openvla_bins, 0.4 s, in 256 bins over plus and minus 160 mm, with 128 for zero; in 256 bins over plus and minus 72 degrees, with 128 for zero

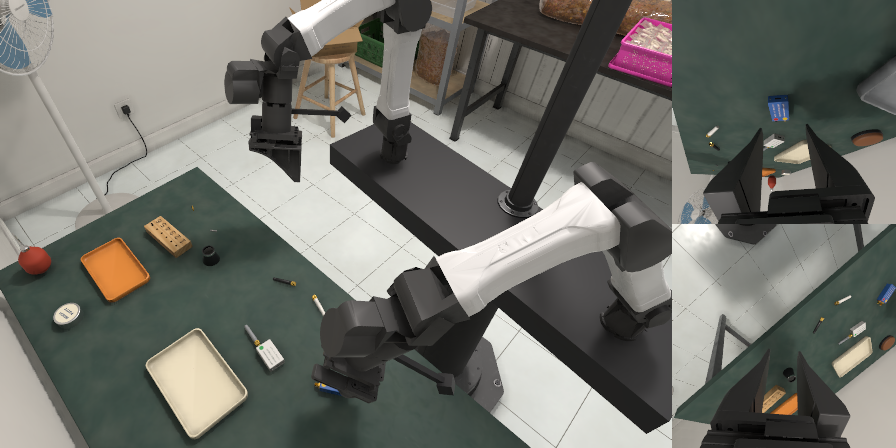R -80 -104 883, -8 89 44, 6 45 -89, 34. L 25 247 685, -50 50 71, -19 73 -65, 53. Camera 741, 1 -67 -74

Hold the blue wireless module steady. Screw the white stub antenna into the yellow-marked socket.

129 173 110 127 77 94 115 125 128 127 127 128 131 180
